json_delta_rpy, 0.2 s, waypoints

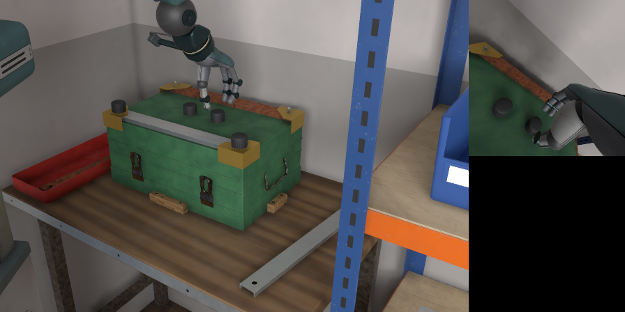R 484 -324 218, 0 0 -100, 78 -63 0, 44, tips 15 17 124, 21 76 126, 4 76 125. Base. Camera -583 -465 634, 88 9 -46, 9 -100 -1

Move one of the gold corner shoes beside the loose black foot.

{"arm": {"position": {"x": 8.8, "y": -65.5, "z": 22.0}, "rotation": {"roll": -3.9, "pitch": 3.9, "yaw": 3.3}, "grip": 0.47, "thumb": {"thumb_x": 0.1, "thumb_y": -0.9, "thumb_z": 0.0}, "index": {"index_x": -0.1, "index_y": -0.2, "index_z": 0.0}, "middle": {"middle_x": 0.0, "middle_y": 0.1, "middle_z": 0.0}}}
